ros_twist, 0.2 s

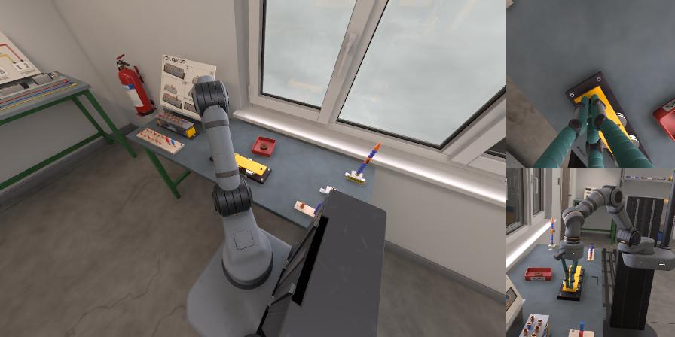R 479 -378 56, 0 -1 -100, 22 -98 1, 7. Base. Head -59 49. Camera -20 101 670, 34 -56 -75, -86 -51 0

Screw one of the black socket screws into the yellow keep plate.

twist: {linear: {x: 0.000, y: 0.000, z: 0.000}, angular: {x: 0.01, y: -0.02, z: -2.19}}
gripper: {position: 0.000}
cmd_vel: {linear: {x: 0.000, y: 0.000}, angular: {z: 0.00}}
head: {pan: 0.00, tilt: 0.00}
